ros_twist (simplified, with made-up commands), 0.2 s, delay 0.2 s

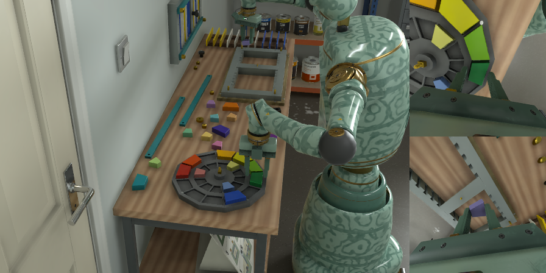R 490 -512 152, 0 -1 -100, 92 -38 0, 32. L 356 358 49, 0 1 -100, -100 -1 0, 47. Base. Camera 276 1638 973, 16 -83 -53, -98 -19 -1

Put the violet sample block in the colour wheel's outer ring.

right_twist: {linear: {x: 0.000, y: 0.000, z: 0.000}, angular: {x: 0.00, y: 0.00, z: 0.00}}
right_gripper: {position: 0.019}
left_twist: {linear: {x: 0.014, y: -0.224, z: 0.013}, angular: {x: 0.13, y: 0.02, z: 0.00}}
left_gripper: {position: 0.047}
cmd_vel: {linear: {x: 0.000, y: 0.000}, angular: {z: 0.00}}
